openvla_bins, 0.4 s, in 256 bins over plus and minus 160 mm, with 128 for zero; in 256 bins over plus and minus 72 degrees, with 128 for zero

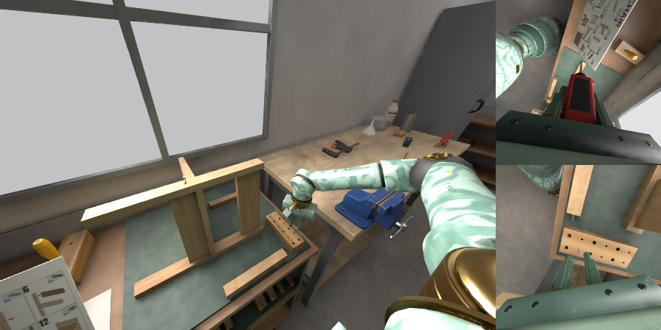R 184 234 643, 0 85 53, -86 -26 43, 21. L -443 55 159, 20 71 67, -68 -39 62, 42. Base. Head -31 32. Camera 658, 0 -85 -53

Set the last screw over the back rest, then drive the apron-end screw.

130 131 133 128 127 128 49 128 128 128 128 128 128 74 128 128 128 128 128
